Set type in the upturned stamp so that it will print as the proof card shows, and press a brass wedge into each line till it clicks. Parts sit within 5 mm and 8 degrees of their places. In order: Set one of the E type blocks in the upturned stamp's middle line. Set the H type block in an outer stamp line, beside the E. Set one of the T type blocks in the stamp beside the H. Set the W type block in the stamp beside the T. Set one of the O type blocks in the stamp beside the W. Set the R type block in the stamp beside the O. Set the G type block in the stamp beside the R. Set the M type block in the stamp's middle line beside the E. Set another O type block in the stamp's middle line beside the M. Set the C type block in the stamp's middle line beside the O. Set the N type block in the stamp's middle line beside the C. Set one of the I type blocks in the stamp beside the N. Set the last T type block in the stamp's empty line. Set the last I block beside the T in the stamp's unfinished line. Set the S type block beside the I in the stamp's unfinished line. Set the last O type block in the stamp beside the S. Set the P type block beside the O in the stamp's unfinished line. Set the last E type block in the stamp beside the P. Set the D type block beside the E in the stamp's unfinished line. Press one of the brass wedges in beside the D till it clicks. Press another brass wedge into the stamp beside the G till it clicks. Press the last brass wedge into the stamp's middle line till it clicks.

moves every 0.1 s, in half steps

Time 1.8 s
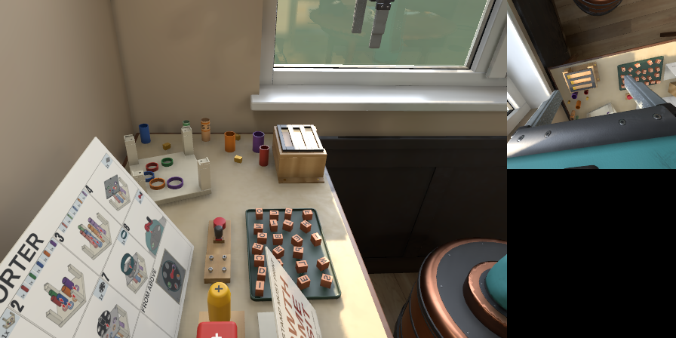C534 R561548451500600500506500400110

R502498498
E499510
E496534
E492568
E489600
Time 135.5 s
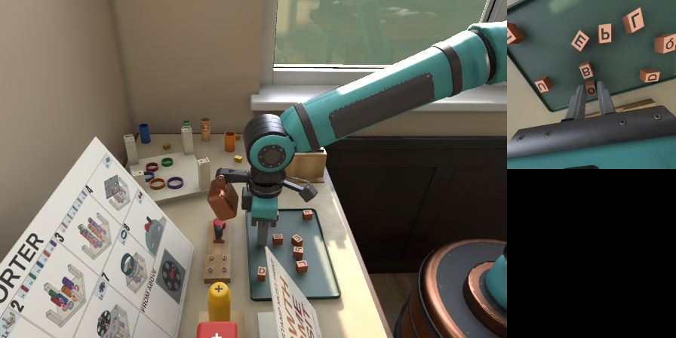C534 R508638390500600500494500400021

hold
hold
R502500500
R502494500
R502474500
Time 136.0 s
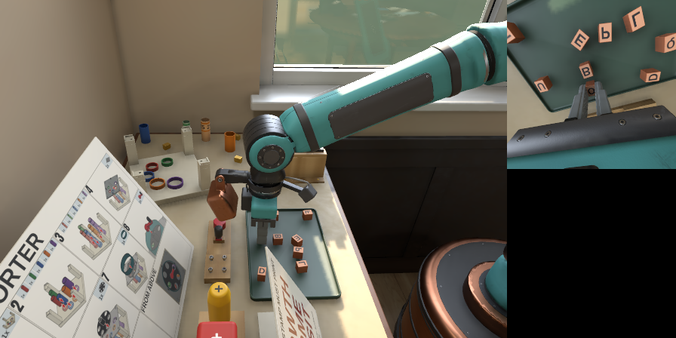C534 R508638390500600500494500400014

R504448506
R516432533
R532428566500498500500
R548436603500496500500
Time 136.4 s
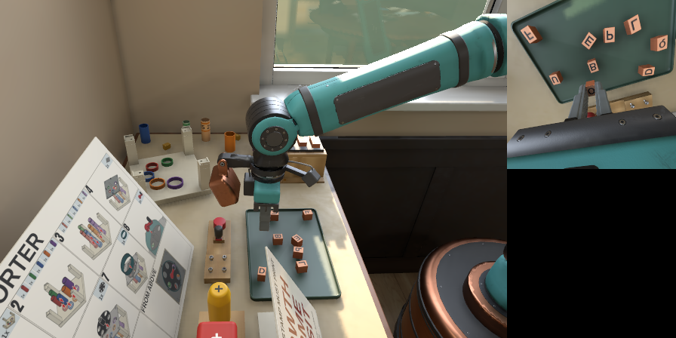C534 R509631393500600500494500400014

R557444625
R563448639500494500500
R566450643
R567450646502494498500
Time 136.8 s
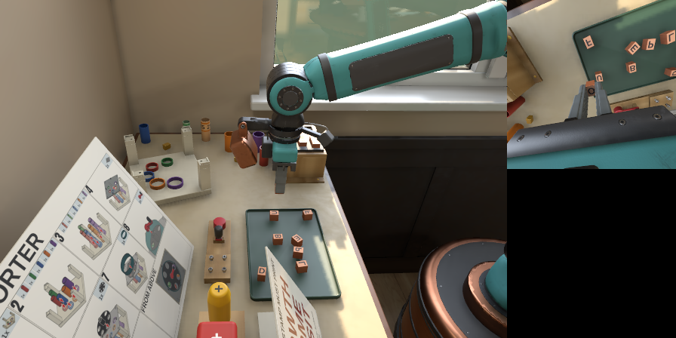C534 R518621413499600499497499400014

R566452646502494498500
R565452645
R567452645502494500500
R568460646
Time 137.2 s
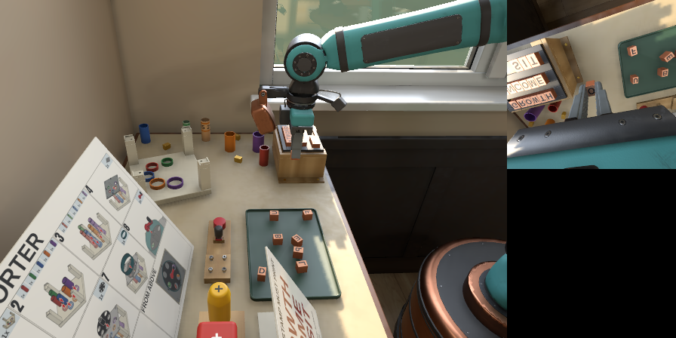C534 R530613440500600499500499400014

R567470646502494500500
R564484639
R556498625502494498500
R544512595
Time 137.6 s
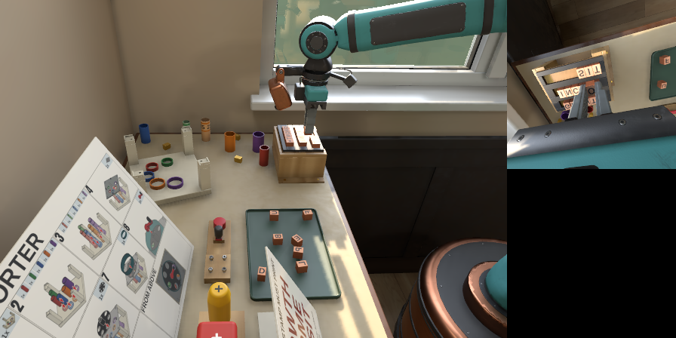C534 R540609463500600499503499400014

R530520565
R517518533
hold
R504502502
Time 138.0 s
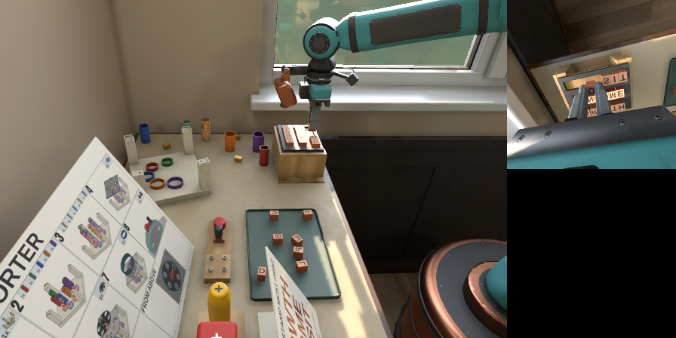C534 R544613471500600500504500400014

hold
hold
hold
R502504498
R502510498
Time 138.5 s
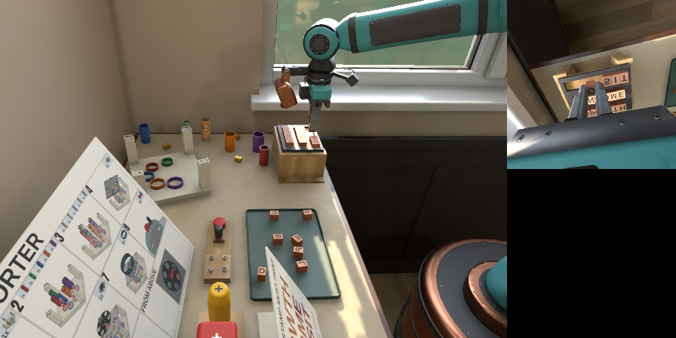C534 R544613472500600500504500400014

R500516498500500498500
R500520498
R500518498
R502514498
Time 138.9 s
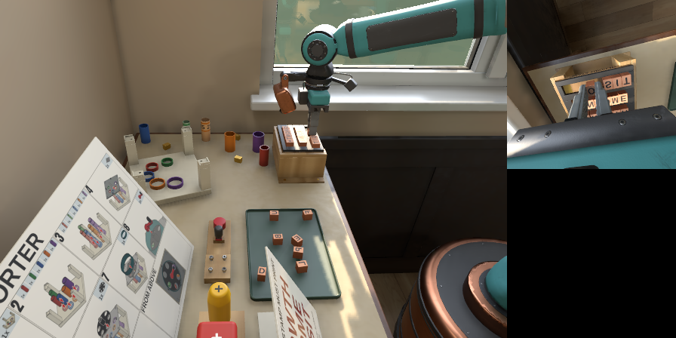C534 R544616471502600500504500400014

R504508498
R504504498
R504504498
R502502500
